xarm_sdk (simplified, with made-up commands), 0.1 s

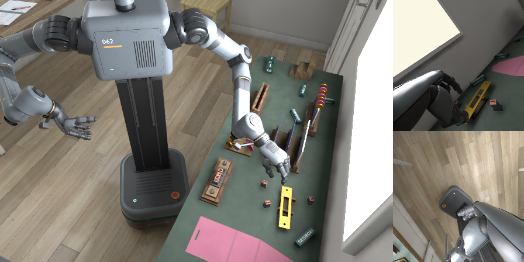R 249 -181 215, -10 91 -39, -20 -41 -89, 96, tips 17 -13 122, 29 106 123, 6 107 125, -18 107 121. L 492 479 105, 35 22 -91, -74 -52 -42, 25, tips 17 -18 124, 26 -75 125, 6 -44 75, -13 -40 67. Base. Camera 1030 73 1009, -66 12 -74, 16 99 2
right.set_servo_cartesian([248.9, -180.7, 215.0, -113.8, 12.9, 0.7])
right.set_gripper_position(850)
right.move_thumb(16.9, -12.7, 121.9)
right.move_index(29.1, 106.0, 123.5)
right.move_middle(5.6, 107.0, 124.6)
right.move_ring(-18.0, 106.8, 121.1)
left.set_servo_cartesian([491.9, 478.6, 104.9, -155.4, -1.1, -55.3])
left.set_gripper_position(220)
left.move_thumb(16.7, -17.9, 123.6)
left.move_index(26.0, -74.5, 125.0)
left.move_middle(5.6, -44.1, 74.9)
left.move_ring(-13.1, -40.3, 66.5)
base.move(0.0, 0.0, 0.0)

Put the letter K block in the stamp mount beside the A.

right.set_servo_cartesian([248.6, -180.7, 215.1, -113.8, 12.9, 0.8])
right.move_thumb(16.8, -12.7, 121.9)
left.set_servo_cartesian([519.1, 533.6, 100.6, -158.0, 7.7, -67.0])
left.set_gripper_position(221)
left.move_thumb(16.9, -17.2, 123.5)
left.move_index(25.9, -74.3, 125.0)
left.move_middle(5.6, -44.1, 75.1)
left.move_ring(-13.2, -40.4, 66.2)
base.move(-0.1, 0.0, 0.0)
